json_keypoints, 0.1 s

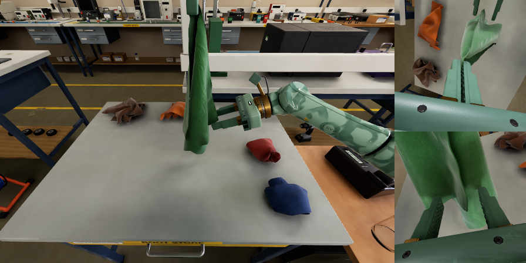R 560 -56 978, 3 93 -36, 100 -4 0, 50. L 549 8 1250, 29 0 -96, -96 4 -29, 2. Base. Head 0 43. Camera 197 0 1268, 73 0 -68, 0 -100 0
{"right": {"points": [556.2, -168.3, 1021.6, 525.2, -55.1, 978.5, 595.1, -57.7, 978.3]}, "left": {"points": [514.5, 8.4, 1364.6, 538.2, 8.7, 1246.5, 559.3, 7.7, 1252.8]}, "base": [0.0, 0.0, 0.000], "head": [0.000, 0.752]}

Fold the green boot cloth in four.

{"right": {"points": [556.8, -168.4, 1021.9, 545.8, -56.0, 978.8, 575.7, -57.1, 978.7]}, "left": {"points": [514.4, 8.2, 1364.7, 539.0, 8.6, 1246.8, 558.3, 7.7, 1252.6]}}
